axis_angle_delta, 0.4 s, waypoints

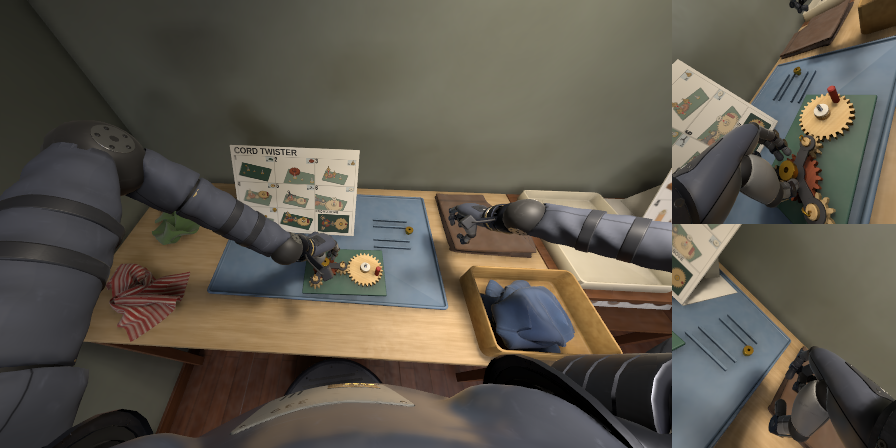R 469 -409 144, 0 0 -100, 100 0 0, 18, tips 17 24 106, 17 70 108, 6 43 74, -10 40 66, -21 39 60. L 455 -17 74, 0 -1 -100, -70 71 -1, 34, tips 15 -22 125, 24 -71 125, 6 -71 125, -10 -40 66, -21 -39 60. Camera 124 -9 691, 60 -7 -79, -12 -99 0

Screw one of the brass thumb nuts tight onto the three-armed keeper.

right position: 0.0 0.0 0.0; gripper: 1.8; thumb: 0.0 0.0 0.0; index: 0.0 0.0 -0.1; middle: 0.0 0.0 0.0; ring: 0.0 0.0 -0.1; little: 0.0 0.0 0.0
left position: -0.1 0.0 -0.1; rotation: 0.00 0.00 1.00 49.2; gripper: 3.4; thumb: 0.0 -0.1 0.0; index: 0.0 0.1 0.0; middle: 0.0 0.0 0.0; ring: 0.0 0.0 0.0; little: 0.0 0.0 0.0
